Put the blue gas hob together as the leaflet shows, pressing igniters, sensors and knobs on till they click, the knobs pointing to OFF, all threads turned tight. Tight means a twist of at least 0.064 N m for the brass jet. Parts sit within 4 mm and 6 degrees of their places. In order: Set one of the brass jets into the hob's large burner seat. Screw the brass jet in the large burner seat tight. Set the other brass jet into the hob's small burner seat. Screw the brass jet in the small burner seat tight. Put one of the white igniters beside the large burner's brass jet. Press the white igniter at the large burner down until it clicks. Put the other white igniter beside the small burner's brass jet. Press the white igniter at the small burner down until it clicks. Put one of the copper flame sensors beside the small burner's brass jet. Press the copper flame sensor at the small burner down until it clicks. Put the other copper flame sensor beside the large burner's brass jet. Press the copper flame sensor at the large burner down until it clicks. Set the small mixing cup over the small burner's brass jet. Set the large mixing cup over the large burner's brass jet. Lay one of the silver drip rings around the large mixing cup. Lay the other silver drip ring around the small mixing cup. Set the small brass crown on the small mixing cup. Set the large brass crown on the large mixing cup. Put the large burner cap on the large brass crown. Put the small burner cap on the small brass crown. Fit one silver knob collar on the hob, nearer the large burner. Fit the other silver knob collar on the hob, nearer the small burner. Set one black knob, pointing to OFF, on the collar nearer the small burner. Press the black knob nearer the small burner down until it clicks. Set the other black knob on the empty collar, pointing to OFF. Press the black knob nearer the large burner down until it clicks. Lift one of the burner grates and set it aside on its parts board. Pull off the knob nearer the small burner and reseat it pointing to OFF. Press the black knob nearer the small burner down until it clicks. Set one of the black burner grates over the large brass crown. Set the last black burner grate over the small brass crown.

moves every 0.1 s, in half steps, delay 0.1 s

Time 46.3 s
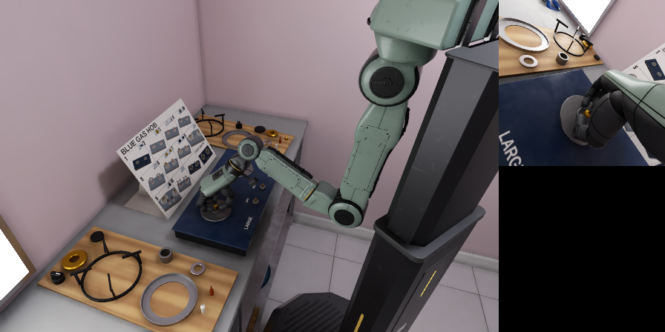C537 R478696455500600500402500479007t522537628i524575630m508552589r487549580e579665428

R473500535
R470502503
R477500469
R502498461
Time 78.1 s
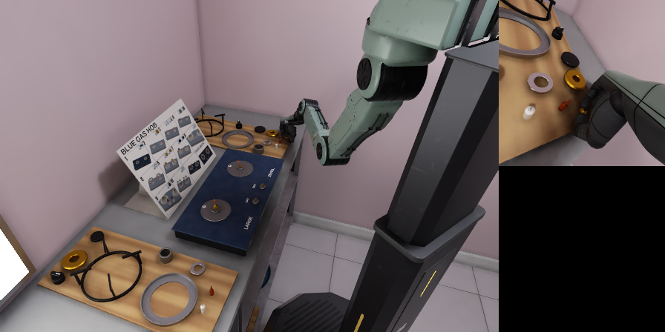C537 R551712591500600500462500593002t523540628i525570630m508553585r487548576e576651480

Rm500500496r500500497
R500498500m500500496r500501497
R500476500t501504499m500500496r500501497
R498450496500498500500
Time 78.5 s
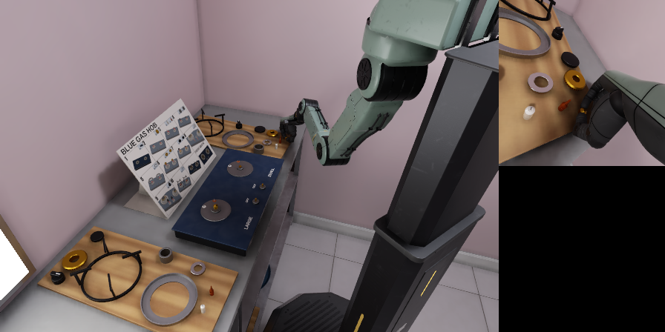C537 R551711591500600500462500593002t522540628i524569630m508553580r487549572e576651479

R484438479500494500500i501496498m500500497r500501497
R467442456500488500500
R453462437500482500500m500501498r500501498
R440480423500478500500
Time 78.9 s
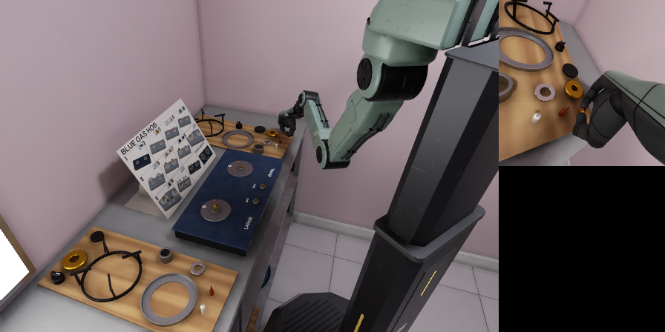C537 R546698585500600501456499590002t522540628i525569630m508553577r487550569e574654473

R437490416498474501500r500502499
R437492416498474501500
R437492416498474501500
R436492414498472501500
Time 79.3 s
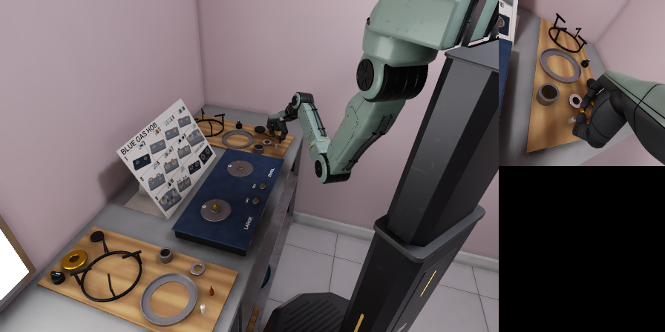C537 R534696569500600501442499582002t522540628i525569630m508554576r487552568e573658464

R437492416498470501500
R437492416498470501500
R437492416498470501500
R436490414498470501500
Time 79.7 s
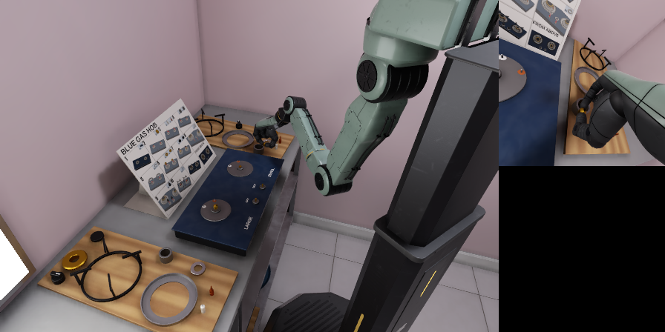C537 R519694547500600501424499565002t522540628i525569630m508554576r487552568e572662452

R436490414496470502500
R437492416498468501500
R438492418498468501500
R442492422498470501500
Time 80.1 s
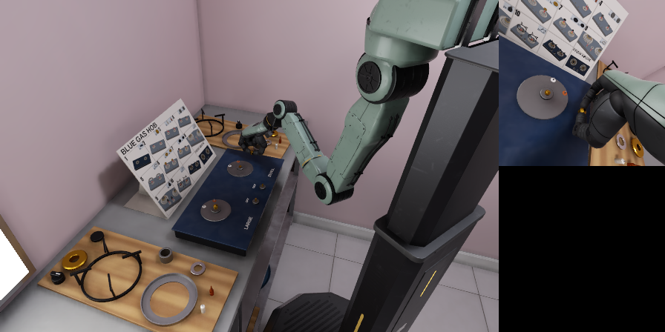C537 R506692531500600501412500548002t522540628i525569630m508554576r487552568e571663447

R454494440498476501500
R469496460498484501500
R484498479498492501500
hold
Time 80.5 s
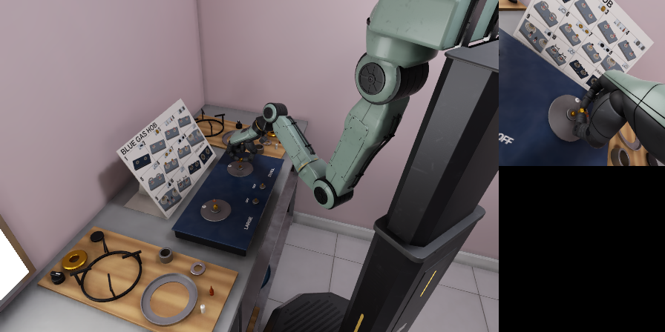C537 R496691517500600501405500532002t522540628i525569630m508554576r487552568e570663444

hold
hold
R500510500498500501500
R501520502
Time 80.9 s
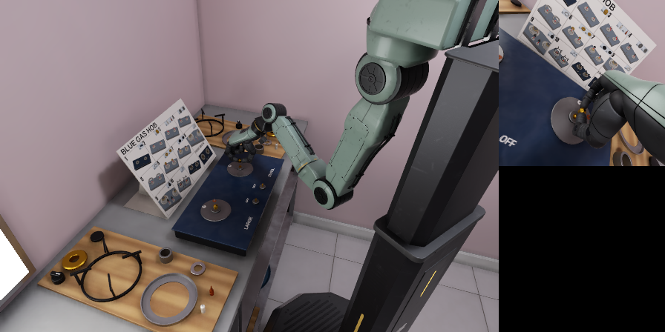C537 R496691516500600500405500531002t522540628i525569630m508554576r487552568e570663444

R501522502498500501500
R500518500
hold
R500502500
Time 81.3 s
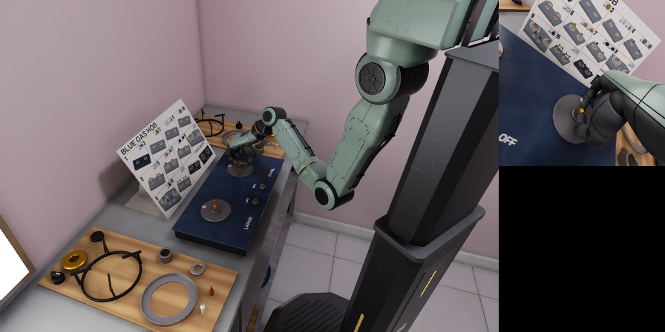C537 R496695517500600499405500531002t522540628i525569630m508554576r487552568e570664443

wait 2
Rt500502499i500498499
Rt500499500i500499500
Ri500501500
Rt500499500
Rt500499500i500502500
Rt500499500
Rt501497500i500503500
hold
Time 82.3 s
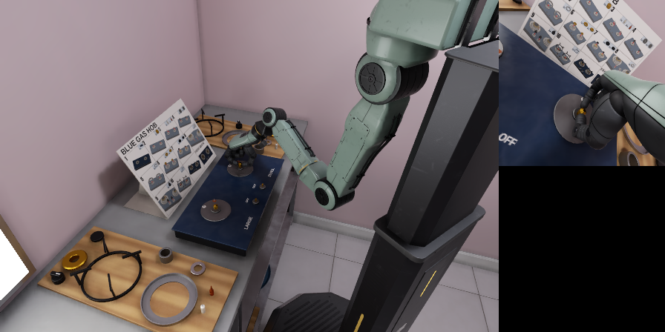C537 R496695517499600499405500531007t522537629i524572630m508554576r487552568e570664443

Rt500499500i499503500m500499503r500499503
Rt499501500m500498508r500498506
R497500490m500498509r500499506
R492498472502500499500t500501500m500499508r500499506
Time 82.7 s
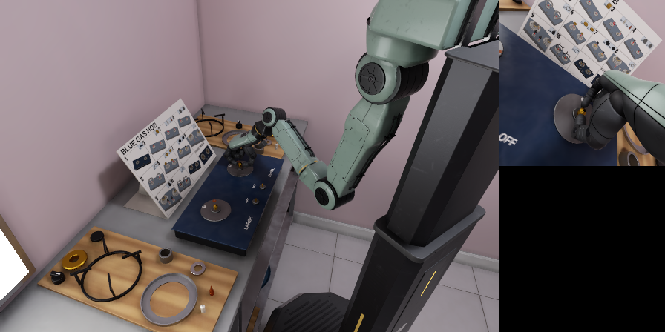C537 R495695516499600499405500531008t522537629i524575630m508552583r487550573e571664443

R504498478m499501506r500499506
R527500504r500498505
R529500532
R506502554m500500501
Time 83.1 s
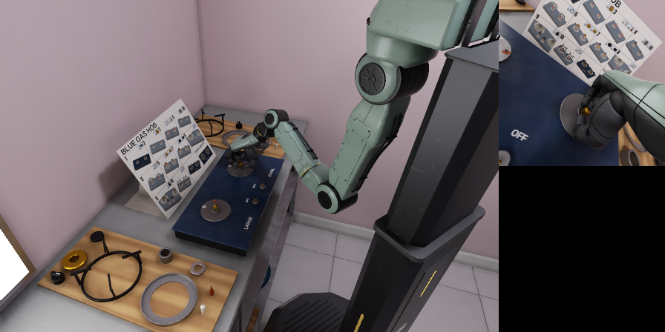C537 R498695515499600500405500531010t522537629i523579632m508553589r487549579e572664442

R484504542r500500501
R463500499
R467498463
R492498443
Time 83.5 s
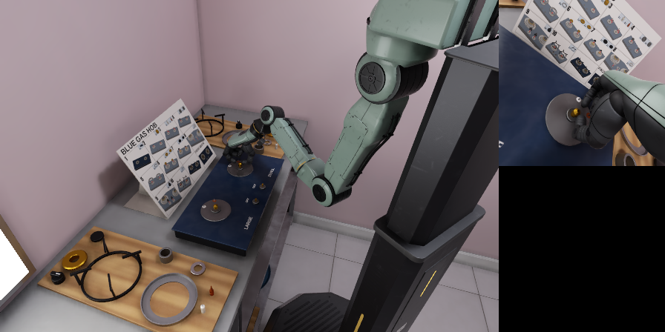C537 R494695519500600499405500531011t518534629i524575631m508552589r487549580e569663446

R516502453t507504499
R535500497
R531500536t501501500
R508502557t499500500
